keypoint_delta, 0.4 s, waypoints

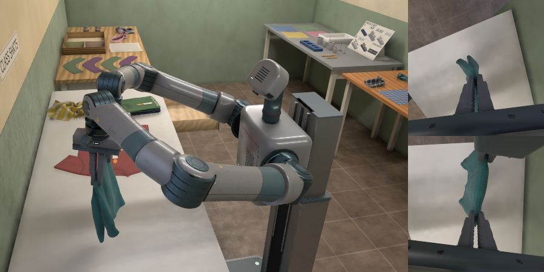R -295 686 1064, -13 99 -3, -99 -13 0, 8. L -296 688 935, -13 99 4, -99 -13 -1, 7. Base. Camera 1805, 2 49 87, 100 -4 0

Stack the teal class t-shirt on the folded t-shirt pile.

R463497502496498498507499484 L504497509505500483493499496 B500500500
